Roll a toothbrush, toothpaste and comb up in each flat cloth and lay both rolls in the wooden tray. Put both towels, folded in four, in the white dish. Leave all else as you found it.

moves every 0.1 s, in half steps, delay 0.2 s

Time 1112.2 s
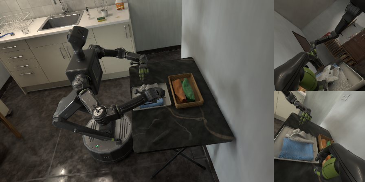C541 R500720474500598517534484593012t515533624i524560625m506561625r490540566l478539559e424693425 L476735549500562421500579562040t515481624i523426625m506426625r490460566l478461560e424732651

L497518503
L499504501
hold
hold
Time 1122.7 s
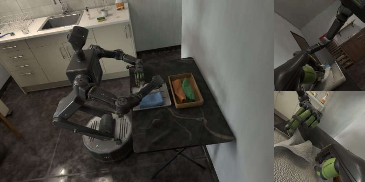C541 R501749540500598521500479598012t515534624i524560625m506560626r490540566l478539559e448708456 L466742547497562421502579562000t514461626i525451625m506448626r490457556l478458551e419735652

Rt499499501 L497500500500526500500
L496502499500526500500
L496502502500526500500
L496502502500528500500
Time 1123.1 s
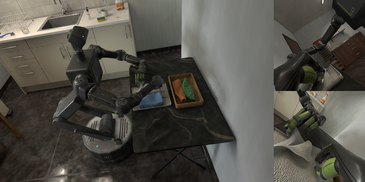C541 R501749540500598521500479598012t515534625i524560625m506560626r490540566l478539559e448708456 L466743547482562423514579560000t514461626i525451625m506448626r490457556l478458551e426735647

L497500500500528500500
L497500500500526500500
L497500500500526500500
L496502499501526499500e534486464
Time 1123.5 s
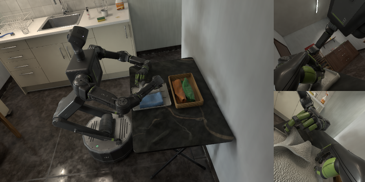C541 R501749540500598521500479598011t515534625i524560625m506560626r490540566l478539559e448708456 L465744548466561428526579555000t514461626i525451625m506448626r490457556l478458551e432734640

L496502499501526499500
Rt499498500 L497498500501516501500
Rm500500499
hold
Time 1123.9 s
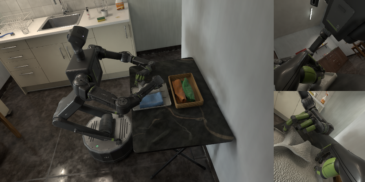C541 R501749540500598522500478598011t515534625i524560625m506560626r490540566l478539559e448708456 L464744548455561435535579551000t515461626i525451625m506448626r490457556l478458551e438732633

Rt499498500
hold
L499500501
Rm501500501 L496502504
L496504507
R497500500 L496504507
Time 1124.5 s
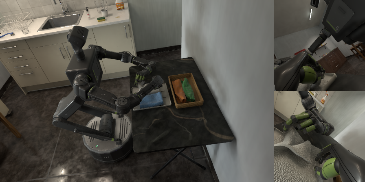C541 R501749540500598522500478598012t515534624i524560625m506560624r490540566l478539559e448708456 L463744548454562436535579551000t514461626i525451625m506448626r490457556l478458551e437732633

L496504507
R499500499t500498500m499500500 L493502507
L493502507
L496502507
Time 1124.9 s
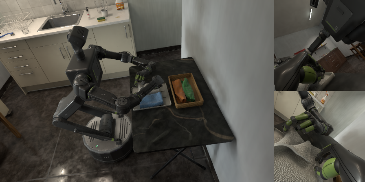C541 R501749540500598521500479598012t515533624i524560625m507560625r490540566l478539559e448708456 L463746550455562436535579551000t514461626i525451625m506448626r490457556l478458551e436733635

R499500499
Rt500498501
hold
hold
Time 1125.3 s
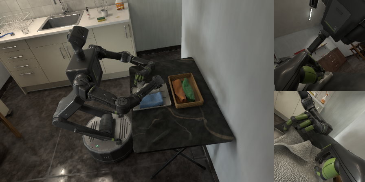C541 R501749540500598522500478598012t515533624i524560625m506560625r490540566l478539559e448708456 L462746551455562436535579551000t514461626i525451625m506448626r490457556l478458551e436733635

hold
L497496497
L496492493t501491496i499500500m500501498r500501502l500501501
Rm500501501 L497490492t501504498i500489501m500491499r500501504l501502505
L498492493t501514499i501482501m500485500r500502508l501503506
L496492496t501516499i499482500m500484500r500501505l501502507
L494492497i499485499l500501504
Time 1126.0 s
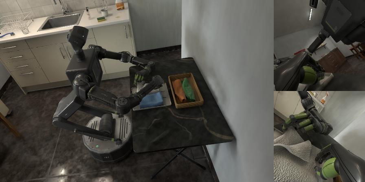C541 R501749540500598522500478598012t515533624i524560625m506560626r490540566l478539559e448708456 L462745550454562436535579551002t515462624i524446626m506444625r490458558l478460553e436733635

Rm501500500 L496494499t500505500i499495499m500496500r500500502
L496494499r500500502l500500501
Rt500498501 L496494499r500500502
L496494502t500504500i500495500m500495500r500500502
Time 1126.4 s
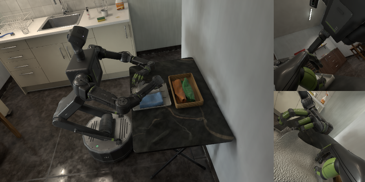C541 R501749540500598522500478598012t515533624i524560625m507561626r490540566l478539559e448708456 L461744549455562436535579551031t515476624i524430625m506430625r490459563l478461559e436733635

L495496506i500495500
Rm499500499 L493498513
L492498520
L491496527
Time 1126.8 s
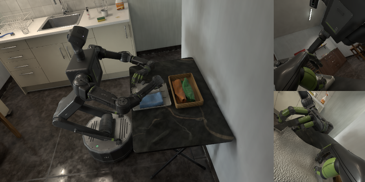C541 R501749540500598522500478598012t515533625i524560625m507561626r490540566l478539559e448708456 L460743550455562436535579551038t515480624i524426625m506426625r490460566l479461559e435733637

L492496529e492492523
L495496528500498500500
Rt500498500 L498494526500486500500
Rm500500501 L501494523500474500500
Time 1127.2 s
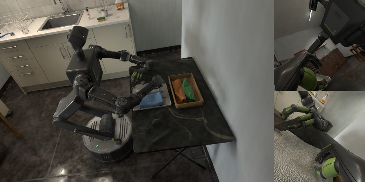C541 R501749540500598521500479598012t515533625i524560625m506560625r490540566l478539559e448708456 L459743556455562436535579551040t515480624i524426625m506426625r490460566l479461559e433732642

L505492521500470500500
L511490521500468500500
L516488518499468499500e458508530
Rm501500500 L520486516499468499500
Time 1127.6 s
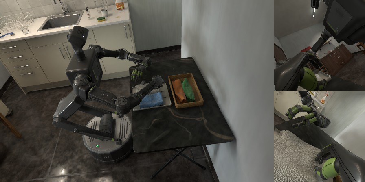C541 R501749540500598521500479598012t515533624i524560625m506560625r490540566l478539559e448708456 L461742560467562428525579556040t515480624i524426625m506425625r490460566l479461559e424731651

L526484516500468500500
L529484516501468499500
L532482516500468500500
L532482513500470500500
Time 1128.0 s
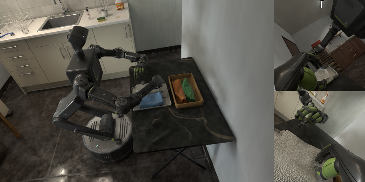C541 R501749540500598521500479598012t515533624i524560625m507560625r490540566l478539559e448708456 L467739564486562422511579561040t515480624i524426625m506425625r490460566l479461559e417731657

L520488508500482500500
Rm499500500
hold
hold
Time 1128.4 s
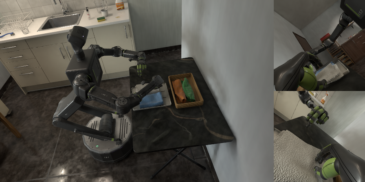C541 R501749540500598521500479598012t515533624i524560625m507560625r490540566l478539559e448708456 L473736567499562421500579562040t515480624i524426625m506425625r490460566l479461559e414730659

hold
L497496497
Rt500499500m500501500 L497498494
hold
hold
